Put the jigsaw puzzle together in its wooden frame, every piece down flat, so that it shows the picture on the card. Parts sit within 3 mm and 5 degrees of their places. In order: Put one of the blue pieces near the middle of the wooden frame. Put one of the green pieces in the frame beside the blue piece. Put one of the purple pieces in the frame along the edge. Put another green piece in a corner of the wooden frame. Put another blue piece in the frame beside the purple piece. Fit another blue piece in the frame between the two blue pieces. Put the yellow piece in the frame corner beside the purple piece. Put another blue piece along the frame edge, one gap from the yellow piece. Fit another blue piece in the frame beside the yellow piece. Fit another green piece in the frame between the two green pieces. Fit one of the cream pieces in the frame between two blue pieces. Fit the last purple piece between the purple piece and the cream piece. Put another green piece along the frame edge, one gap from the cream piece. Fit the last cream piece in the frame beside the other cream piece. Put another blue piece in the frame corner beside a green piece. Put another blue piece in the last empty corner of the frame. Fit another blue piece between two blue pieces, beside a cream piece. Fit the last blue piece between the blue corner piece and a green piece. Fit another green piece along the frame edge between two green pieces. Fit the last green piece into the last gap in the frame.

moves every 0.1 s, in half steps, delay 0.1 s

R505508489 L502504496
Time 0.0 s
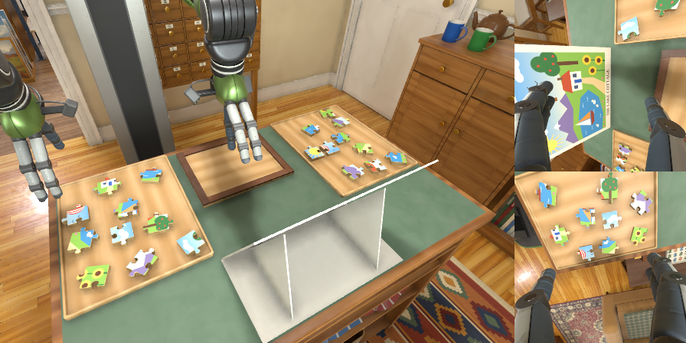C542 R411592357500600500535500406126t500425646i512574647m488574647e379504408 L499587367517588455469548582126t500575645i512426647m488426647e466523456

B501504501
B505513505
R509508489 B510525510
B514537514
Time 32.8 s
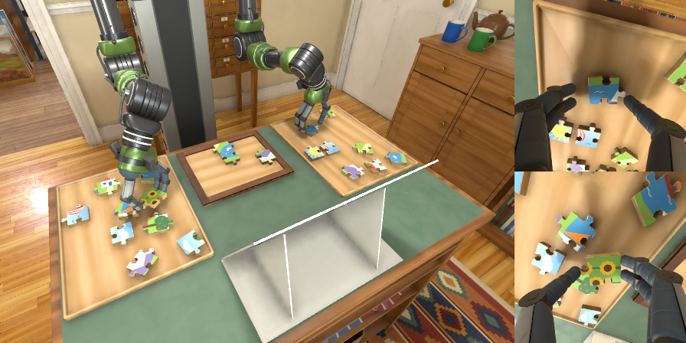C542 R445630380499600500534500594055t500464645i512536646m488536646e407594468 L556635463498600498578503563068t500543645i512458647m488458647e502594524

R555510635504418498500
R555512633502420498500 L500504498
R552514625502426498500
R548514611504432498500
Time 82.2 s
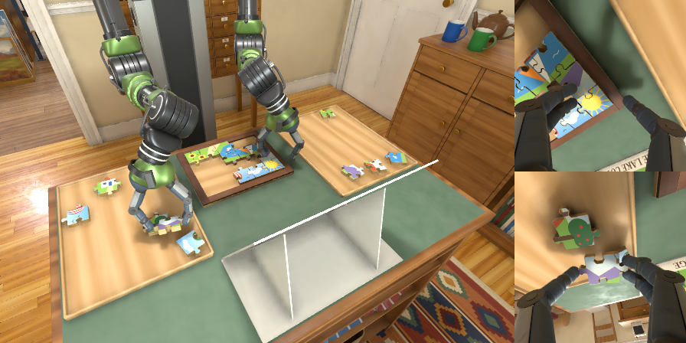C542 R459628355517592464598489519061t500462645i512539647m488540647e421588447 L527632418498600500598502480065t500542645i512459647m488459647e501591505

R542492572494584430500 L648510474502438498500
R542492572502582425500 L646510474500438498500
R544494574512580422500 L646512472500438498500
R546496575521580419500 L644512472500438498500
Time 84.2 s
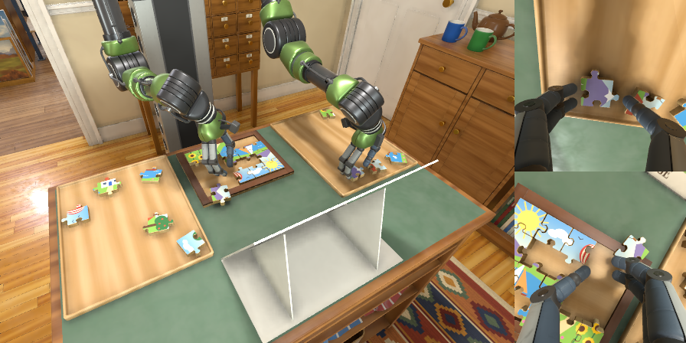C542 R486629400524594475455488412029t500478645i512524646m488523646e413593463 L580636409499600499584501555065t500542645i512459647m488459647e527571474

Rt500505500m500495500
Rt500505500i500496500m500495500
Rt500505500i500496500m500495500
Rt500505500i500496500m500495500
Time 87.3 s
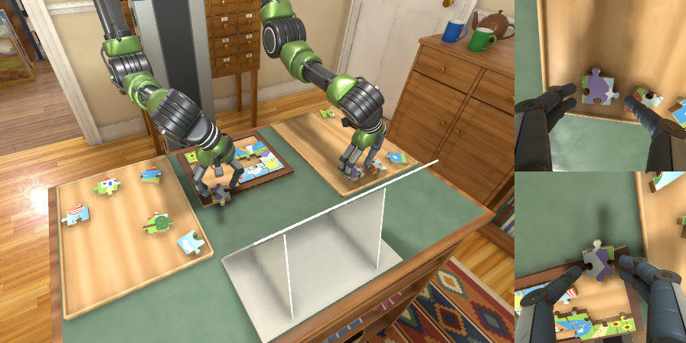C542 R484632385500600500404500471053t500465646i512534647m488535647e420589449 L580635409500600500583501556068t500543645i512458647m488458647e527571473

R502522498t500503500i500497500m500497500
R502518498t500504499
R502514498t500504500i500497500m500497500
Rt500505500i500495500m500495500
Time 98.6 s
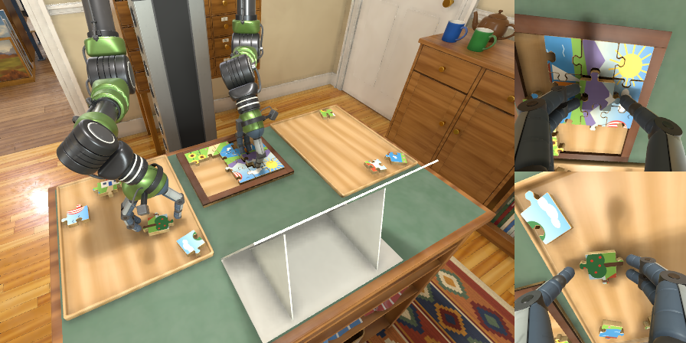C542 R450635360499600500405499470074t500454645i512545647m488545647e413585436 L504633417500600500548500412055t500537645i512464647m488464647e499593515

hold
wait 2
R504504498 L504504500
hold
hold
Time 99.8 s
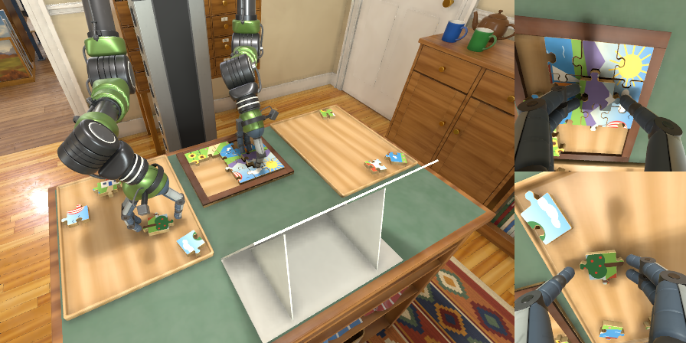C542 R450635360499600500405499470074t500454645i512545647m488545647e413585436 L504633417500600500548499412055t500537645i512464647m488464647e499593516

R504520498 L502510500
R504522498t500503500i500497500m500497500
R502520498t500504500 L500508498
R502516498i500497500 L500508498t500496500i500503500m500503500
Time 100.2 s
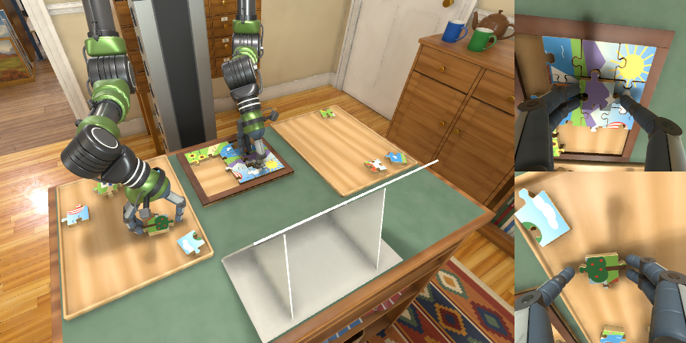C542 R450638360499600500405499470070t500456645i512543647m488543647e413585436 L504634417499600499548500412055t500537645i512464647m488464647e499594516

Rt500505500i500495500m500495500 Lt500499500i500501500m500501500
Rt500505500i500495500m500495500 Lt500501500i500499500m500499500
Rt500505500i500495500m500495500 Lt500502500i500498500m500498500
Rt500501500i500499500m500499500 Lt500503500i500496500m500496500
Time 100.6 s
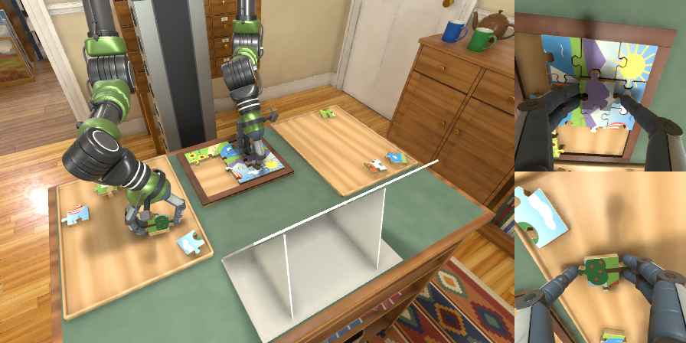C542 R450639360499600500405499470063t500460645i512539647m488540647e413585436 L504635417499600499548500412058t500538645i512463647m488463647e499594516

R502504498t500504500i500497500m500498500 Lt500503500
Rt500506499i500496499m500496499 Lm500497500
Lm500498500
Rt500506499i500495499m500495499
Ri500495500m500495500
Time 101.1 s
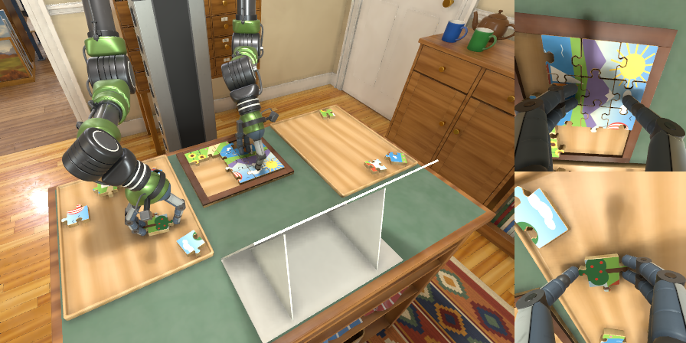C542 R450639360499600500405499470061t500461645i512539646m488539647e413585436 L504635417499600499548500412064t500541645i512460647m488460647e499594516

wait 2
R502494498 L502498498
R502486498 L508492499500498500500t500496500i500504500m500504500
R502474498 L530488499500488500500t500495500i500505500m500505500
R502470500498496500500 L560488500500476500500i500505500m500505500
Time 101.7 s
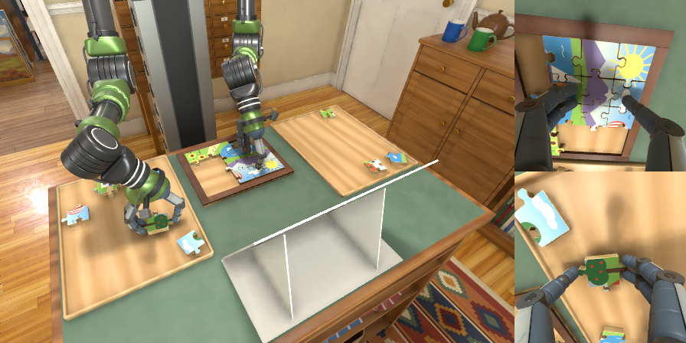C542 R450637360499600500405499470061t500461645i512539647m488539647e413585436 L504633417499600499549500413061t500539645i512461647m488461647e499593516

R504474504490482497500 L602492497500458502500i500502500m500502500
R507482511477464494500 L634494496500444502500t500494499i500504499m500504499
R510484521461440492500 L655498497502436500500t500499500i500501500m500501500
R513482527447422492500 L661500497502432500500m500501500
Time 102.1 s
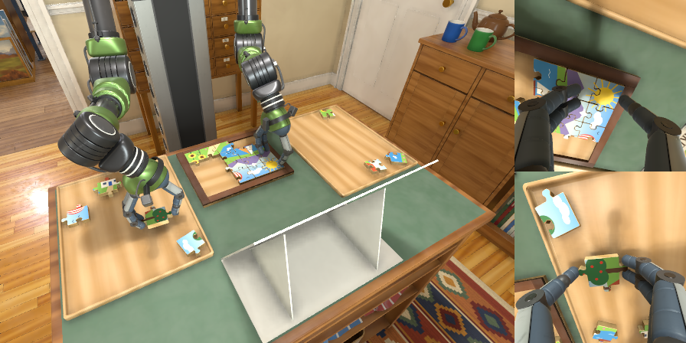C542 R451632361504599487412497452061t500461645i512539647m488539647e412587441 L526631417498600499574501432050t500534645i512466646m488466646e502593511

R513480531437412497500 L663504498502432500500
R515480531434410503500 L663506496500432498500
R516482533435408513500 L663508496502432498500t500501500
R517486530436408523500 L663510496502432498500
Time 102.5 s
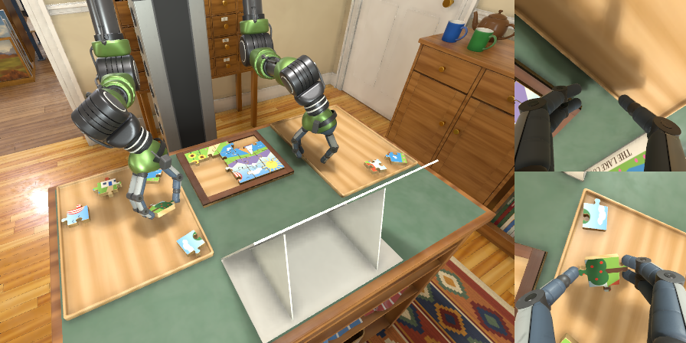C542 R453628366518589458444474421061t500461645i512538647m488539647e410591452 L552632416498600499593502464053t500535645i512465647m488465647e508590503

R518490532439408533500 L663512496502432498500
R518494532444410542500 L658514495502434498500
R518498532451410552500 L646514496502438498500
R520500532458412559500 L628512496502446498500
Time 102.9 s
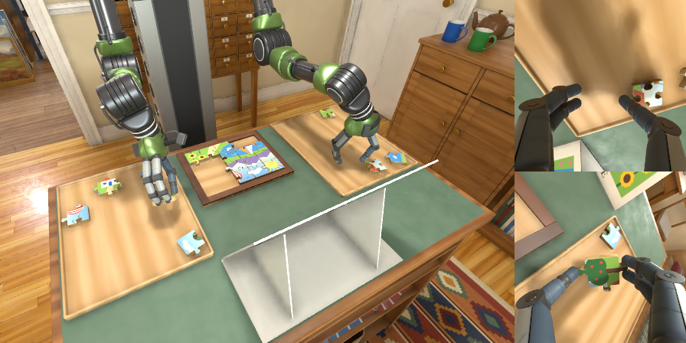C542 R456625371530575441501438422061t500461645i512538647m488539647e407594464 L580633416498600499600502505053t500536645i512465647m488465647e520584490

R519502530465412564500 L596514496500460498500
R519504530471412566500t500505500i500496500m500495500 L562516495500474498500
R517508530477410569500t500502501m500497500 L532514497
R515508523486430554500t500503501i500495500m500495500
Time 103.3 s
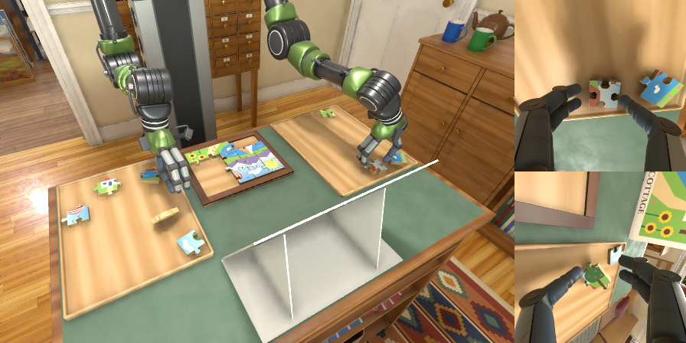C542 R460625378533575444569440460048t500468645i512533646m488533647e407594469 L597636416499600499596502528053t500536645i512465647m488465647e532574480

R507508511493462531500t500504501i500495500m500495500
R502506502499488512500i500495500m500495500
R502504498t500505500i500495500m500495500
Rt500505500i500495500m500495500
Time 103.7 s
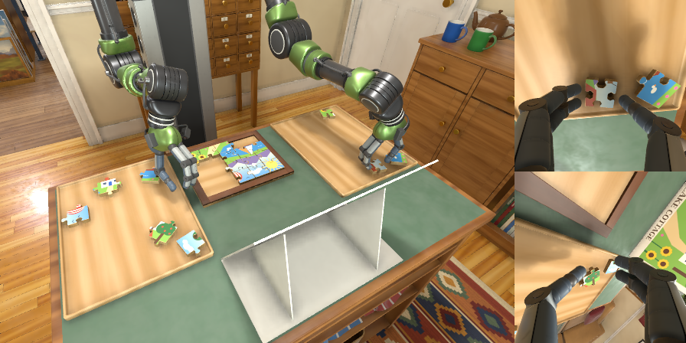C542 R461625380532579447582449474039t500472646i512527646m488528647e407594469 L597636416499600499596501529053t500536645i512465647m488465647e533574480

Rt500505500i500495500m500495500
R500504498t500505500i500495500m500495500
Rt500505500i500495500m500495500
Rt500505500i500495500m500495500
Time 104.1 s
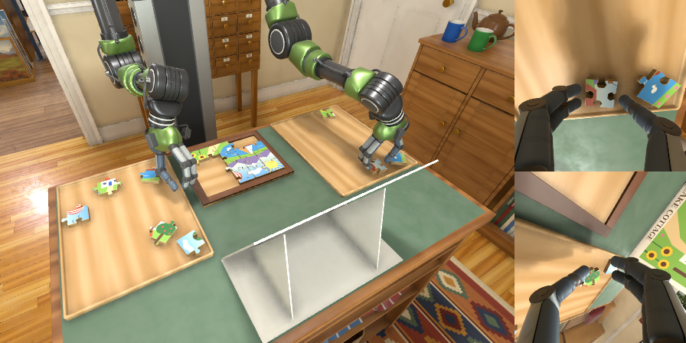C542 R461625380532579447582449474027t500478645i512522646m488522647e407594469 L597636416499600499596501529053t500536645i512465647m488465647e532574480

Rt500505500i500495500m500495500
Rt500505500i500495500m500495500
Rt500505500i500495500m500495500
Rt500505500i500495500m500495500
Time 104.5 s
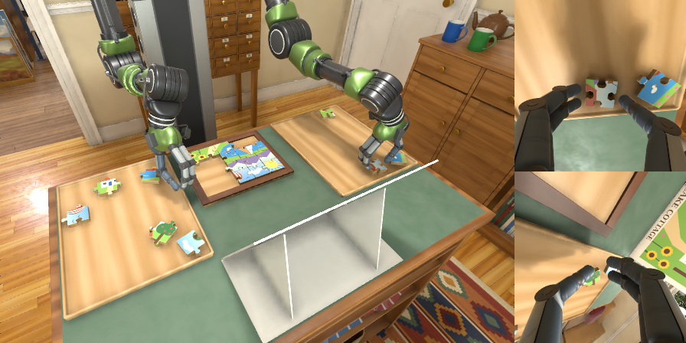C542 R461625380532579447582449474015t500484645i512516647m488516647e407594469 L597636416499600499596501529053t500536645i512465647m488465647e532574480

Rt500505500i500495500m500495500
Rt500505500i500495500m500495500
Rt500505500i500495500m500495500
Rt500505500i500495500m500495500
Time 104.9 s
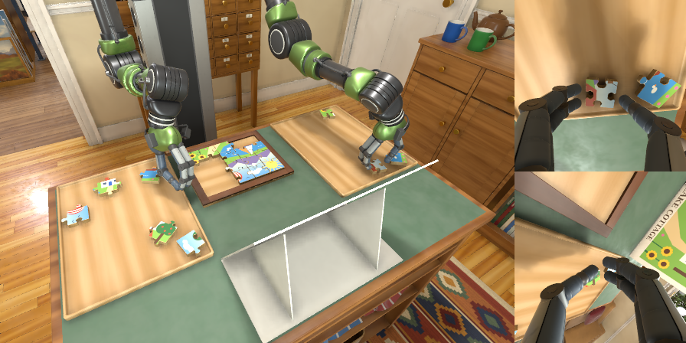C542 R461625380532579447582449474005t500489646i512511647m488512647e407594469 L597636416499600499596501529053t500536645i512465647m488465647e532574480

R500502496500498502500t500496500i500503500m500503500 L502502498
R496500482499488510500t500486500i500513500m500512500 L502494498
R490498465498476520500t500477500i500521500m500521500 L502486498
R482500442508460535500t500474500i500524500m500524500 L501492494
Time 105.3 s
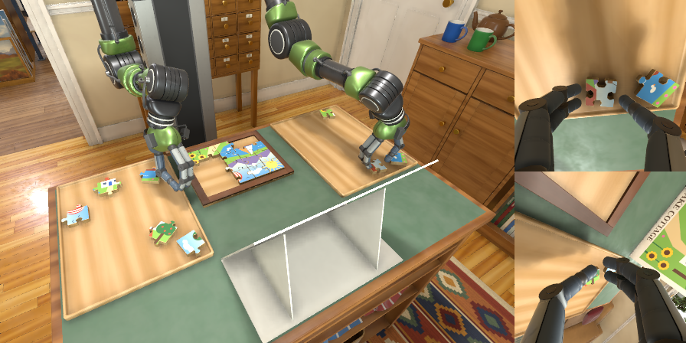C542 R460625378531580448585452478015t500483646i512515647m488515647e408594469 L597635416499600499596501529053t500536645i512465647m488465647e532574480

R476502424520448550500t500479500i500521500m500521500 L501502492502500500500
R474508412533438559500 L501512492
R474512412540434558500 L501514494
R477514422544440550500 L502512496
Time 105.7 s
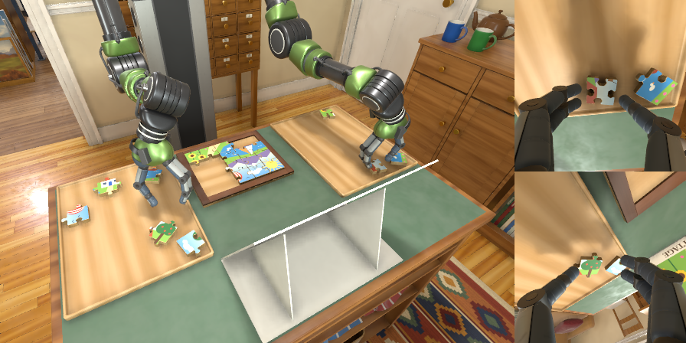C542 R456626366519593468598481504061t500460646i512538647m488538647e416591456 L597634416499600500596501529053t500536645i512465647m488465647e533574480

R479514436543450540500
R485514455535462528500
R491514469524474518500
R496512482513486509500
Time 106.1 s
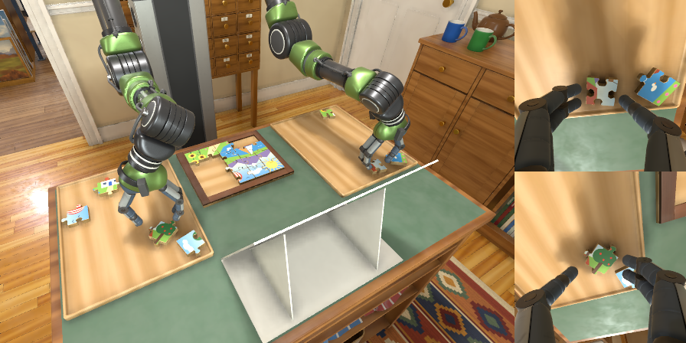C542 R452628356502600496595499531064t500459646i512540647m488540647e425583437 L597635416499600500596501529053t500536645i512465647m488465647e532574480

hold
hold
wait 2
R502506498
Re495494511 L502506496e495496509
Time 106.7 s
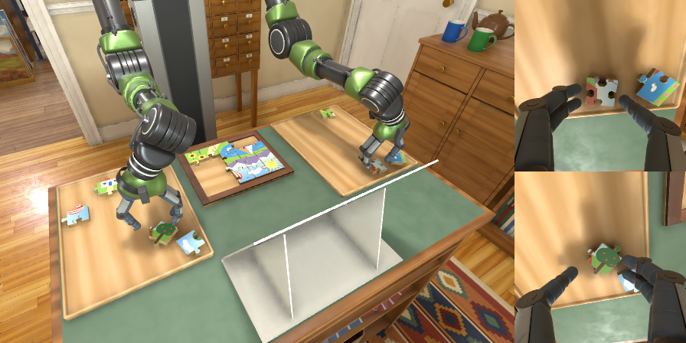C542 R451629355500600500594500535064t500459646i512540647m488540647e426581434 L597635416499600500596501529053t500536645i512465647m488465647e532574480

Re495484511 Le495484509
Re495472511 Le495472507
Re493468511 L502506498e497466506
Re495464511 Le497462506
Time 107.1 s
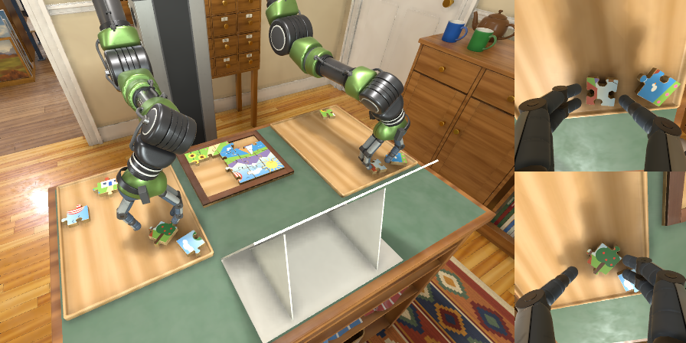C542 R452629355500600500594500535064t500459646i512540647m488540647e426576434 L597635416499600500596501529053t500536645i512465647m488465647e533568479

Re495462509 Le496460504
Re495464509 L502504496e496462504
Re495470509 L502504496e496468504
R502502496e495478509 Le497478506
